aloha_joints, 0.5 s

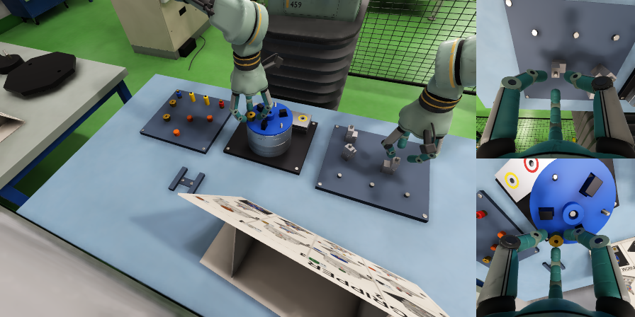R joints 108 18 -111 99 -100 87 -158, 480 -47 124, 0 -1 -100, 88 48 0, 31, tips 0 -24 147, 21 12 146, -20 12 147. L joints 90 61 -91 110 -125 107 -42, 451 334 83, 0 0 -100, 54 -84 0, 31, tips 0 24 146, 21 -12 146, -20 -12 146. Torso joints 371. Base. Camera 937 171 590, -52 -32 -79, -41 91 -10
[1.564, 1.072, -1.596, 1.927, -2.179, 1.863, -0.736, 0.22, 0.000, 0.024, 0.146, 0.021, -0.012, 0.146, -0.020, -0.012, 0.146, 1.892, 0.308, -1.931, 1.734, -1.750, 1.523, -2.757, 0.22, 0.000, -0.024, 0.147, 0.021, 0.012, 0.146, -0.020, 0.012, 0.147, 0.371, 0.000, 0.000, 0.000]

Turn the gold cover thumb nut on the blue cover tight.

[1.564, 1.072, -1.596, 1.927, -2.179, 1.863, -0.736, 0.22, 0.000, 0.024, 0.146, 0.020, -0.012, 0.146, -0.020, -0.012, 0.146, 1.885, 0.307, -1.934, 1.731, -1.755, 1.519, -2.751, 0.05, 0.000, -0.017, 0.146, 0.015, 0.009, 0.146, -0.014, 0.008, 0.146, 0.371, 0.000, 0.000, 0.000]
